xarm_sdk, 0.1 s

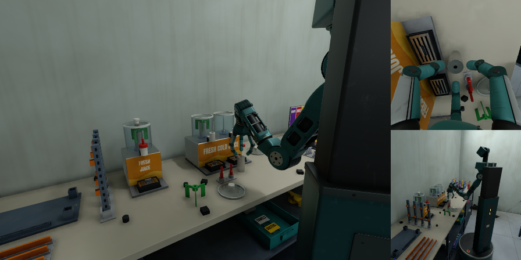R 401 283 111, 0 -1 -100, -99 -11 0, 52, tips 0 -34 152, 29 17 153, -30 17 153. Base. Camera -503 233 452, 92 30 -24, 30 -95 -4
arm.set_servo_cartesian([400.6, 283.3, 111.3, -179.8, -0.7, -83.8])
arm.set_gripper_position(297)
arm.move_thumb(0.0, -34.3, 152.4)
arm.move_index(29.1, 16.8, 152.7)
arm.move_middle(-29.8, 17.2, 152.7)
base.move(0.0, 0.0, 0.0)

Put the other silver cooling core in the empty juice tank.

arm.set_servo_cartesian([400.2, 284.3, 108.7, -179.8, -0.3, -83.6])
arm.set_gripper_position(300)
arm.move_thumb(0.0, -33.9, 152.7)
arm.move_index(29.2, 17.4, 152.8)
arm.move_middle(-30.1, 17.3, 152.8)
